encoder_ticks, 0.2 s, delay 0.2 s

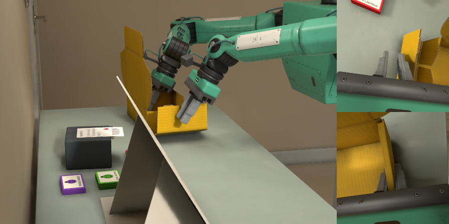R joints 84 35 -89 108 57 -80 73, 633 -114 23, 47 2 -88, 5 -100 1, 9. L joints 113 53 -116 117 73 -57 76, 614 232 83, 49 -12 -86, 6 -98 17, 20. Torso joints 494. Base. Camera 1025 1624 495, -25 -93 -26, -97 26 0
3002,2452,1032,3282,2701,1137,2874,9,3330,2651,723,3376,2879,1394,2913,20,494,0,0,2048

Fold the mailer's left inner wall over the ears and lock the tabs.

2998,2451,1027,3286,2683,1139,2884,7,3252,2670,739,3311,2987,1487,2806,20,494,0,0,2048
